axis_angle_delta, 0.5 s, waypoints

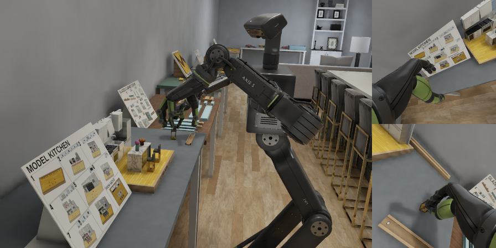R 465 -320 48, 8 2 -100, 98 18 8, 4, tips 15 35 125, 24 53 125, 6 55 126, -10 40 66, -21 39 60. L 302 503 307, -1 0 -100, -98 -18 1, 71, tips 15 -3 125, 24 -90 125, 6 -90 126, -10 -40 66, -22 -39 60. Base. Camera 128 1508 598, 15 -95 -28, -99 -16 4

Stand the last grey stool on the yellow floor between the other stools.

right position: 0.0 0.7 0.9; rotation: 0.04 0.23 -0.97 0.3; gripper: 0.0; thumb: 0.2 1.5 -0.6; index: -0.2 -0.7 -0.3; middle: -0.1 -0.7 -0.4; ring: 0.0 0.0 -0.5; little: 0.1 0.1 -0.5
left position: 0.0 0.0 0.0; gripper: 7.2; thumb: 0.0 0.0 0.0; index: 0.0 0.0 0.0; middle: 0.0 -0.1 0.0; ring: 0.0 0.0 -0.1; little: 0.1 0.0 0.0
base: 0.0 0.0 0.0
